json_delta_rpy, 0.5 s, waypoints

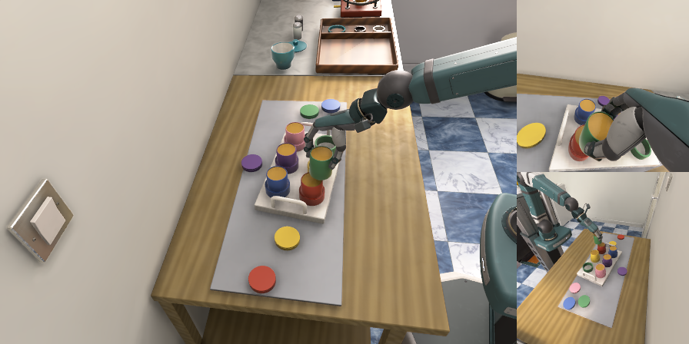R 557 50 168, 13 32 -94, 92 -38 0, 48, tips 16 15 124, 21 78 125, 4 78 126. Base. Camera 400 683 806, 32 -62 -72, -92 -37 -10

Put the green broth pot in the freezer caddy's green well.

{"arm": {"position": {"x": 27.1, "y": -159.0, "z": -19.2}, "rotation": {"roll": -0.1, "pitch": 0.1, "yaw": -16.9}, "grip": 0.35, "thumb": {"thumb_x": 0.8, "thumb_y": 15.0, "thumb_z": -2.0}, "index": {"index_x": -0.4, "index_y": -9.1, "index_z": -1.1}, "middle": {"middle_x": 0.3, "middle_y": -7.1, "middle_z": -1.3}}, "base": {"forward": -0.1, "left": 0.0, "turn_left": 0.0}}
